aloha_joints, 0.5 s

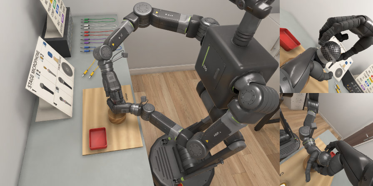R joints 95 30 -107 77 -47 61 107, 483 -78 185, -1 -1 -100, -26 97 0, 64, tips 15 7 124, 24 86 125, 6 86 125, -10 40 66, -21 39 59. L joints 21 3 -56 78 99 31 12, 515 -132 129, 50 -86 6, -87 -50 0, 7, tips 15 -16 124, 17 -38 88, 5 -38 71, -10 -34 65, -20 -32 64. Torso joints 374. Base. Camera 525 587 951, -16 -65 -74, -98 18 5
[0.371, 0.045, -0.976, 1.354, 1.726, 0.534, 0.206, 0.07, 0.015, -0.016, 0.124, 0.017, -0.038, 0.088, 0.005, -0.038, 0.071, -0.010, -0.034, 0.065, -0.020, -0.032, 0.064, 1.650, 0.521, -1.873, 1.346, -0.813, 1.065, 1.871, 0.67, 0.015, 0.007, 0.124, 0.024, 0.086, 0.125, 0.006, 0.086, 0.125, -0.010, 0.040, 0.066, -0.021, 0.039, 0.059, 0.374, 0.000, 0.000, 0.000]

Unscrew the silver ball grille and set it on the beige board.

[0.371, 0.045, -0.973, 1.356, 1.738, 0.532, 0.191, 0.08, 0.015, -0.016, 0.124, 0.017, -0.038, 0.088, 0.005, -0.041, 0.064, -0.010, -0.038, 0.059, -0.018, -0.032, 0.064, 1.713, 0.597, -1.957, 1.516, -0.895, 0.809, 2.193, 0.67, 0.015, 0.006, 0.124, 0.024, 0.086, 0.125, 0.006, 0.086, 0.125, -0.010, 0.040, 0.066, -0.021, 0.039, 0.059, 0.374, 0.000, 0.000, 0.000]
